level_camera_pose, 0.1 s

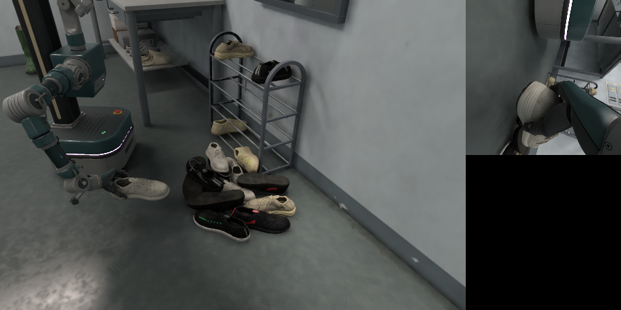R -441 897 1037, 81 57 14, -19 2 98, 67, tips 32 8 125, 22 97 127, 2 84 127, -13 78 123, -28 69 109. Base. Camera 1057, 1 57 82, 100 -2 0
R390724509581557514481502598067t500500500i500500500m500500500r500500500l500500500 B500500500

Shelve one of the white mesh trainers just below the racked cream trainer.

R396716518582557509487503599052t489535495m502487498r502487497l504492498
